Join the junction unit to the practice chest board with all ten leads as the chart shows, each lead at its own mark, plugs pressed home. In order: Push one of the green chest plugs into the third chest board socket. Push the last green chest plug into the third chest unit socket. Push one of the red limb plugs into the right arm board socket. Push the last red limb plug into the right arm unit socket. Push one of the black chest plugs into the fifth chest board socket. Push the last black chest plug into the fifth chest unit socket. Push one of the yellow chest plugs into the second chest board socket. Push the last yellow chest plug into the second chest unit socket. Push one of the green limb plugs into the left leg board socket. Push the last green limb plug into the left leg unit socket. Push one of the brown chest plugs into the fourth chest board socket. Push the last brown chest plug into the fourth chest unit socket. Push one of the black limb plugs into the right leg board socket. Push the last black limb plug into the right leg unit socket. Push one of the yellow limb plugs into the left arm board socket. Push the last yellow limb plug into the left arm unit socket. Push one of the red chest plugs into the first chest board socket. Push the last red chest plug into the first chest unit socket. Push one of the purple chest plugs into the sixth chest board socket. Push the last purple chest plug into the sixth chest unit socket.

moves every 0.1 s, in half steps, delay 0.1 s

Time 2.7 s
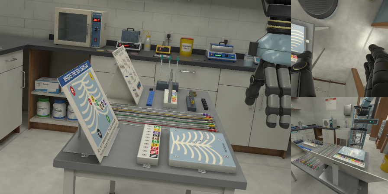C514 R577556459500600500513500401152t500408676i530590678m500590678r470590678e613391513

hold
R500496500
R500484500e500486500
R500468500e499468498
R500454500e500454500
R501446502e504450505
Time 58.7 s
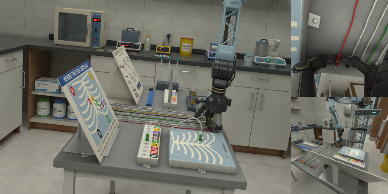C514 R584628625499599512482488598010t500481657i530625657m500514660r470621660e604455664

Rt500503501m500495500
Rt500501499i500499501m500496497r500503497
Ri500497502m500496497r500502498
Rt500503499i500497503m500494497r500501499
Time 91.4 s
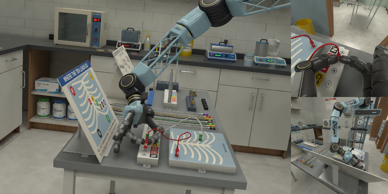C514 R511616539524550417404500472003t500484660i530605672m500510661r470594676e571498624

R500506497t500520486m500472479
R500508497
R500510497
R500512497
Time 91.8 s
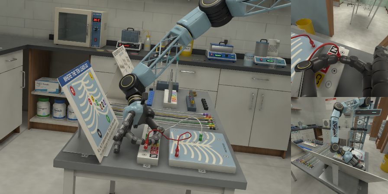C514 R511617538524550417404499472003t500484660i530605672m500510661r470594676e571498624

R500512497
R499514496
R499516496
R499514496
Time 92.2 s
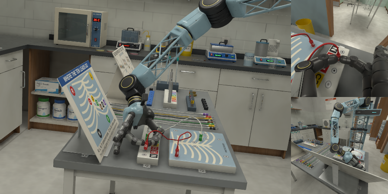C514 R511618538524550417404499472002t500484660i530605672m500509660r470594676e570499623

hold
hold
R500508497
hold
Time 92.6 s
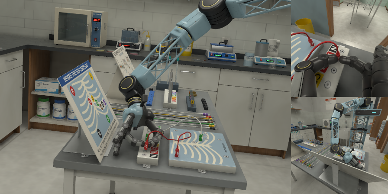C514 R511619538524550417404500472002t500483661i530605672m500509659r470594676e570500622

hold
Rt500521485m500473482
hold
R499504498
R496502498
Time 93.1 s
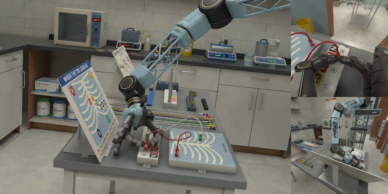C514 R511619538524550417404500472002t500483661i530605672m500509659r470594676e570500622

hold
R496506498
R498508497
R498512497e499504491
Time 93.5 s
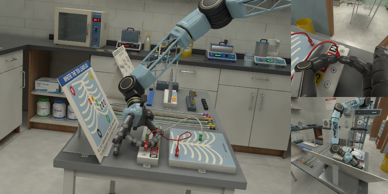C514 R511619538524550417404500472002t500483661i530605672m500508659r470594676e570500622

R498514497e493504488
Re495506489
R498516497
hold
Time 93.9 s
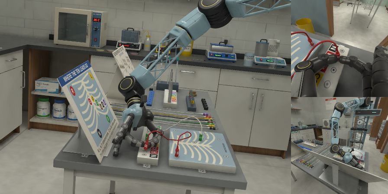C514 R511619538524550417404500472002t500483661i530605672m500508659r470594676e569499621

hold
hold
hold
hold
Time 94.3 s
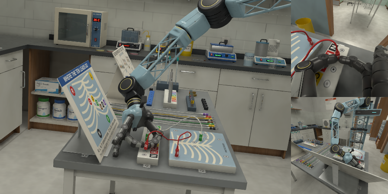C514 R511620538524551417404500472002t500483661i530605672m500508659r470594676e569500621

hold
hold
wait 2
Rt500521485i500504497m500476484r500502499
Rt500513489i500505496m500487491r500512494
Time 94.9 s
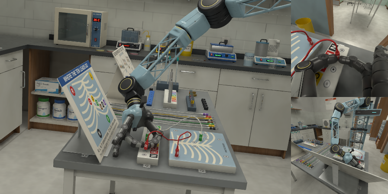C514 R511620538524551417404500472001t500483661i530605672m500507659r470594676e569500620

Rt500502495i500514490m500503499r500522487
Rt500497497m500511501r500522487
Rt500497497m500512502r500516489
Rt500496499i500505496r500511492
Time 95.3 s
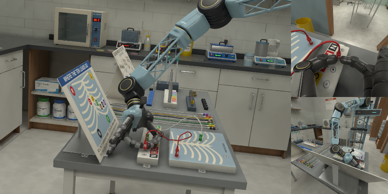C514 R510621538524551417404500472008t500482658i530616665m500513659r470616664e569500620

Rt500496499i500505496m500503501r500507494
Ri500505496
Rt500498500
Ri500505496r500506495
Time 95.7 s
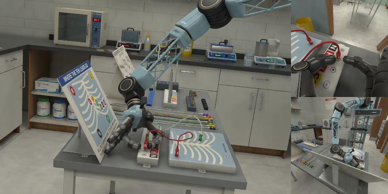C514 R511621538524551417404500472018t500478657i530621661m500519660r470621660e569500620

Rt500500501r500507494
Rr500507493
R499496498500500500500t500501501i500502498r500507494
R499482496508502501500
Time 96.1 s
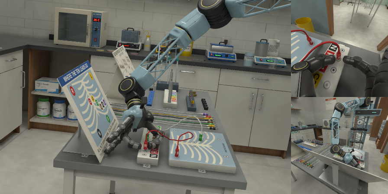C514 R511621538524551417404500472018t500478658i530623659m500519660r470622660e569500620

R501470494515502504500t500501500r500507493
R504462495521500505500t500501500r500507493
R506466495518500504500t500501500r500500499
R502480496511500502500r500497503
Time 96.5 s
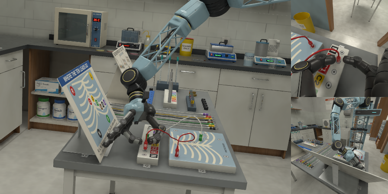C514 R511615537522561424404501473017t500478658i530623659m500519660r470629653e567488622

Rr500496504
R500500500
hold
hold
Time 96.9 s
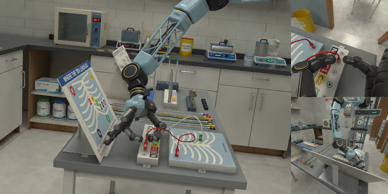C514 R511614537522563425404501473017t500479658i530623659m500519660r470625656e565482622

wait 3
Rt500503500i500502498m500496500
Rt500505500m500495500
Rm500495500
Rt500504500m500495500
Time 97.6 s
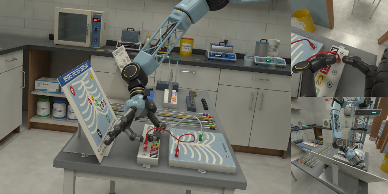C514 R511614537522563425404501473012t500481658i530622659m500516660r470625657e565482622

Rt500504500m500495500
Rt500504500m500495500
Rt500504500m500495500
Rt500506496i500501499m500489494r500497503
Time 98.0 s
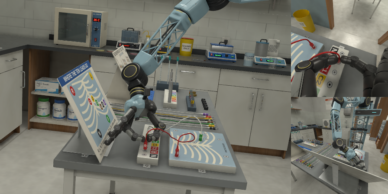C514 R511614537522563425404501473003t500485659i530622660m500512661r470625657e565482622

Rt500513492i500498502m500479486r500493506
Rt500518487i500494505m500471478r500493506
Ri500492506r500492506
R499504498i500491506r500492506
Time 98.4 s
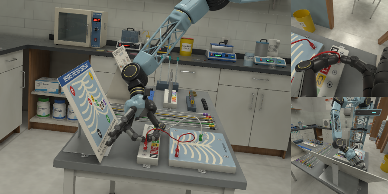C514 R511614537522563425404501473003t500485659i530619662m500511662r470619662e565482622

R499510498t500518487i500493505r500492506
R500514497i500492505r500492505
R500516497i500492505r500492505
R500518497r500492505
